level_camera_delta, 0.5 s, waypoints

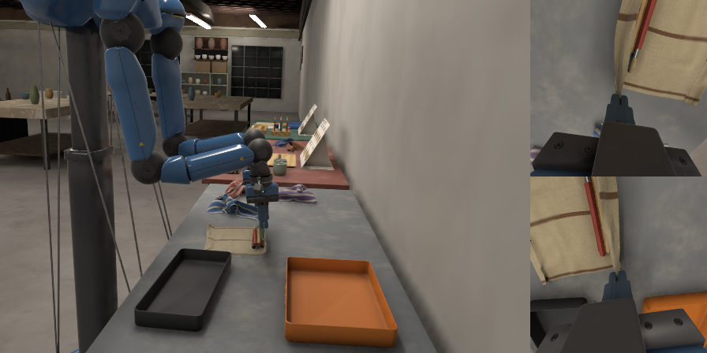R 11 446 1317, 8 100 1, 99 -8 8, 2. L -9 446 1541, 9 100 0, -99 9 -8, 2. Base. Camera 1342, 1 22 98, 100 -4 0

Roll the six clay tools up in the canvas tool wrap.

R500500500500500500503 L500499500500500500503 B500500500
